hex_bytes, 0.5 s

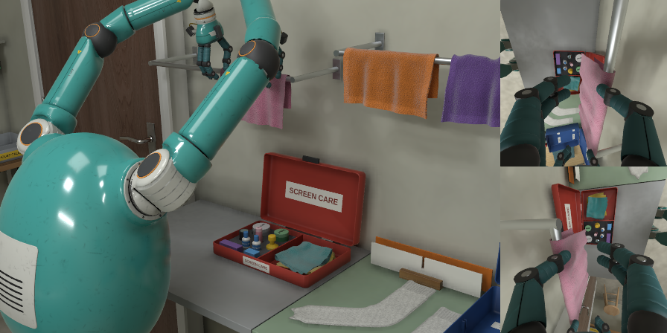R 45 298 1693, 18 96 20, -64 26 -72, 38, tips 0 -28 145, 12 28 147, -12 28 147. L -99 294 1824, 18 97 19, 65 -26 71, 38, tips 0 28 145, 12 -27 147, -12 -28 147. Base. Camera 846, -1 31 95, 100 4 0

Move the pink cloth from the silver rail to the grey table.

7FD7DA7FA800800800A9A8007F480180080080080080080080182C7EE800800800A9D800800800800800800800800800800800800
